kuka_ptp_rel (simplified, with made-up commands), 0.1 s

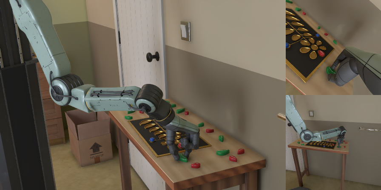R joints -6 17 81 32 -78 -60, 609 168 19, 0 0 -100, 42 91 0, 8, tips 20 35 148, 21 73 150, 8 52 86, -13 49 76. Torso joints 726. Base. Camera 1219 -773 575, -60 74 -29, 79 61 -7

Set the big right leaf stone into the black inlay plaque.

PTP_REL {A1 0.00, A2 0.00, A3 1.20, A4 -0.11, A5 -1.02, A6 0.63}
GRIP(0.0)
SET_thumb({thumb_x 0.0, thumb_y -1.1, thumb_z 0.0})
